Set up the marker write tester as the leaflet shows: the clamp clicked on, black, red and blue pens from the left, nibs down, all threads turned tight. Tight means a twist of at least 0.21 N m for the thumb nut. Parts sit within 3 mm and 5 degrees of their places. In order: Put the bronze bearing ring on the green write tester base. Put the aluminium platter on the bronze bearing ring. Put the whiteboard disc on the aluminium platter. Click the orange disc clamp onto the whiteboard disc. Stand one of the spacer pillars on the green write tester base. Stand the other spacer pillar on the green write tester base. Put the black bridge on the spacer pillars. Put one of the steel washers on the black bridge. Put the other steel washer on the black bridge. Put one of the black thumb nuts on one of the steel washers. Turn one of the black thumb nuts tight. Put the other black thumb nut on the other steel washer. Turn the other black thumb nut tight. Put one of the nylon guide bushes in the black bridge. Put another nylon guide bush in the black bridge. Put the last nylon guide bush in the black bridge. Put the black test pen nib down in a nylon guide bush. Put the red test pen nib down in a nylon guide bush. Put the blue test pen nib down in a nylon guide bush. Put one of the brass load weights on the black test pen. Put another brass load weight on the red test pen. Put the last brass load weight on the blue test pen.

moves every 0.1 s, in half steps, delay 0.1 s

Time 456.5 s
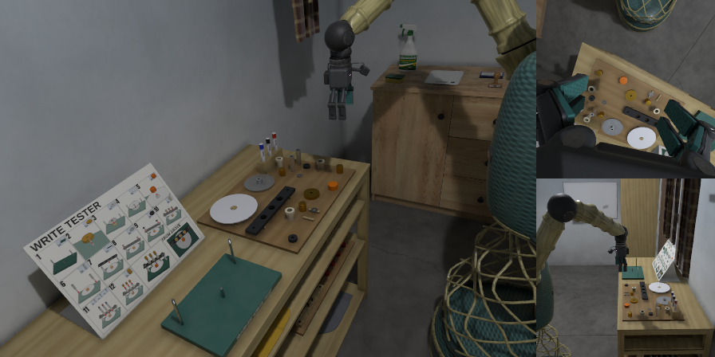C532 R544623533500600500465500406112e642516582

hold
B500500502
B501500507
B502500514
B503500521
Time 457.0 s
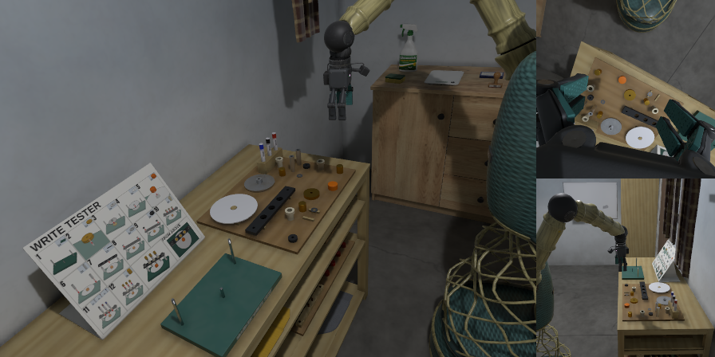C532 R543623530500600500467500406112e639516582

R499500498 B503500528
B504500535
B505500542
R499500498 B506500548
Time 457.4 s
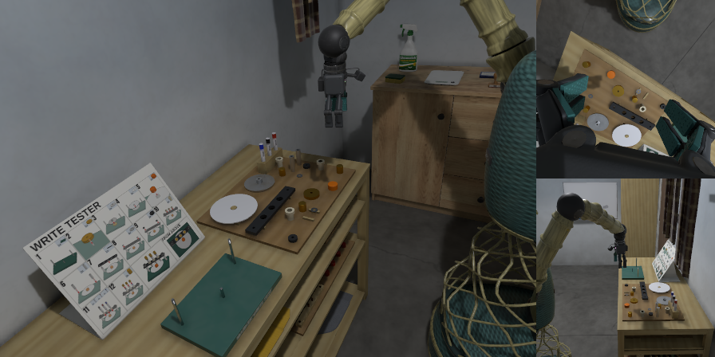C532 R537623518500600500475500403112e631516578

B507500554
B508500559
R501500498 B508500564
B509501569
